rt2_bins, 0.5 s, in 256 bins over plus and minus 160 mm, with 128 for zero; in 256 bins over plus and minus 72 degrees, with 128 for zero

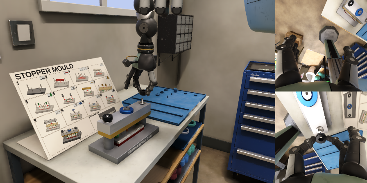R 451 -132 172, 3 -3 -100, 78 -63 4, 26, tips 0 -23 144, 23 78 145, 0 20 146, -23 77 145. L 372 241 446, 0 0 -100, 0 -100 0, 126, tips 0 76 145, 23 -74 147, 0 -74 147, -23 -74 147. Base. Camera 355 640 418, 15 -94 -31, -99 -15 1

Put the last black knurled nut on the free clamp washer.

0 131 133 115 129 127 128 234 128 128 128 128 128 128 128 128 128 128 128 128 128 128 128 128 128 128 0 128 128 128 128 128 128 128 128 128 128 128 128 128 128 128
